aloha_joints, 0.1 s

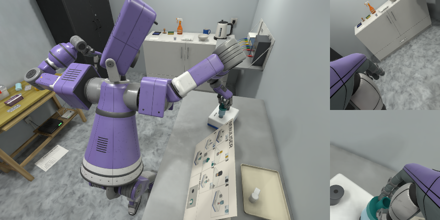R joints -4 130 -1 113 -94 76 -33, 385 -477 180, 2 -4 -100, -31 -95 3, 13, tips 15 33 124, 23 61 125, 5 60 125, -10 43 56. L joints 43 86 6 120 80 -80 30, 441 372 307, 0 0 -100, -100 0 0, 96, tips 15 12 123, 21 -106 124, 4 -106 125, -13 -107 122. Torso joints 435. Base. Camera -438 -383 814, 71 24 -66, 29 -96 -4
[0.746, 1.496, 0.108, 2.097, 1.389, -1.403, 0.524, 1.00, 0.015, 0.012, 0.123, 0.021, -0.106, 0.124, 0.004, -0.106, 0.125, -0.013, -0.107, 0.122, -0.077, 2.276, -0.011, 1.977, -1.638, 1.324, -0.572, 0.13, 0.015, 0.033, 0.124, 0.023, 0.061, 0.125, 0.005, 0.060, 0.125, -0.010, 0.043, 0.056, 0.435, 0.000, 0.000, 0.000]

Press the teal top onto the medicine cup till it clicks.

[0.748, 1.499, 0.103, 2.096, 1.390, -1.400, 0.524, 1.00, 0.015, 0.012, 0.123, 0.021, -0.106, 0.124, 0.004, -0.106, 0.125, -0.013, -0.107, 0.122, -0.105, 2.273, -0.005, 1.972, -1.649, 1.311, -0.556, 0.00, 0.018, 0.061, 0.112, 0.021, 0.044, 0.118, 0.005, 0.047, 0.119, -0.010, 0.043, 0.056, 0.435, 0.000, 0.000, 0.000]
